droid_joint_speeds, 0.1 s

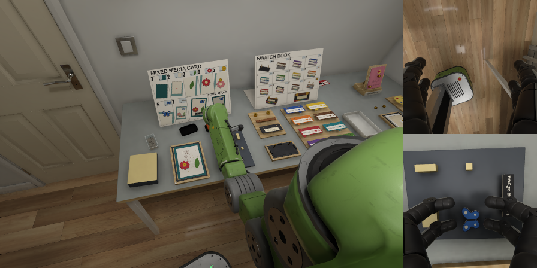R joints 14 4 40 56 117 123 -43, 503 -390 841, -10 -32 -94, -95 30 0, 39, tips 18 -27 130, 18 28 131, -18 28 131, -18 -28 131. L joints 49 -20 85 51 125 145 -128, 363 510 986, 8 3 -100, 93 -37 6, 126, tips 18 74 147, 18 -74 147, -18 -74 147, -18 74 147. Torso joints 745. Base. Head -27 51. Camera 101 -34 1586, 56 -29 -78, -45 -89 0

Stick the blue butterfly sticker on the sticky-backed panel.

[0.00, 0.04, -0.12, -0.02, 0.08, -0.14, 0.11, 0.72, 0.000, -0.028, 0.000, 0.000, 0.016, -0.004, 0.000, 0.016, -0.004, 0.000, -0.021, -0.010, 0.00, 0.00, 0.00, 0.00, 0.00, 0.00, 0.00, 0.00, 0.000, 0.000, 0.000, 0.000, 0.000, 0.000, 0.000, 0.000, 0.000, 0.000, 0.000, 0.000, 0.000, 0.000, 0.000, 0.00, 0.00, 0.00]
